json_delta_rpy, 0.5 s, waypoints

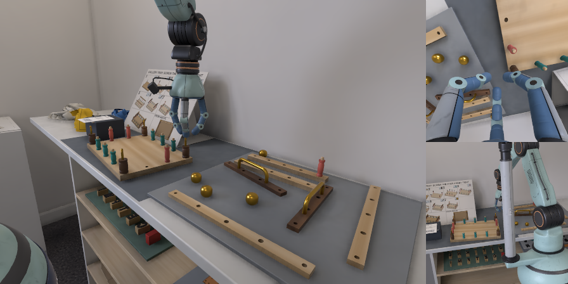R 446 136 116, 0 1 -100, 75 66 0, 25, tips 0 -20 146, 18 10 147, -18 10 147. Base. Camera 33 -362 284, 69 66 -30, 70 -71 3

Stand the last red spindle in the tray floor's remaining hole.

{"arm": {"position": {"x": 106.4, "y": -152.6, "z": -5.6}, "rotation": {"roll": -0.3, "pitch": 0.0, "yaw": 7.0}, "thumb": {"thumb_x": 0.0, "thumb_y": -0.4, "thumb_z": 0.1}, "index": {"index_x": 0.5, "index_y": 0.1, "index_z": 0.2}, "middle": {"middle_x": 0.1, "middle_y": 0.0, "middle_z": -0.1}}, "base": {"forward": -0.2, "left": -0.2, "turn_left": 0.0}}
